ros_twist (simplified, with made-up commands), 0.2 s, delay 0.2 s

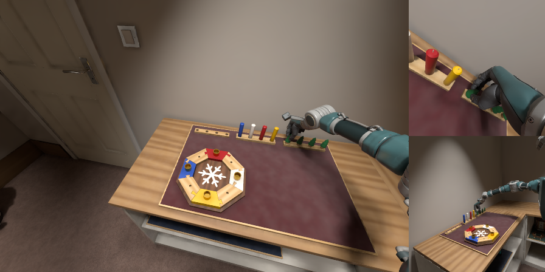R 710 -385 72, 0 -1 -100, 99 -16 0, 10, tips 15 34 124, 24 57 125, 7 59 126, -10 40 64, -21 39 57. Base. Camera 136 -1 612, 72 4 -70, 5 -100 0

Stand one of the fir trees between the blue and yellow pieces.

twist: {linear: {x: -0.006, y: 0.011, z: 0.070}, angular: {x: 0.00, y: 0.00, z: 0.00}}
gripper: {position: 0.000}
thumb: {thumb_x: -0.004, thumb_y: 0.006, thumb_z: -0.001}
index: {index_x: 0.000, index_y: 0.000, index_z: 0.000}
middle: {middle_x: 0.000, middle_y: 0.000, middle_z: 0.000}
ring: {ring_x: 0.000, ring_y: 0.000, ring_z: -0.007}
little: {little_x: 0.000, little_y: 0.000, little_z: 0.000}
cmd_vel: {linear: {x: 0.000, y: 0.000}, angular: {z: 0.00}}
